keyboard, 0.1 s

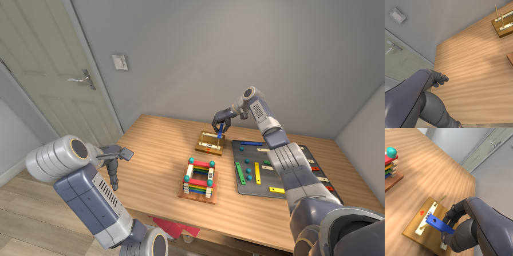R 147 504 587, 0 100 0, -96 0 27, 13, tips 15 32 124, 24 60 124, 6 60 125, -10 43 56, -22 41 51. L -243 422 288, 0 100 0, 13 0 -99, 96, tips 15 12 123, 21 -106 124, 4 -106 125, -13 -107 122, -28 -104 102. Base. Camera 626, 0 64 77, 100 0 0

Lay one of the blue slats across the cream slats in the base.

R> x13
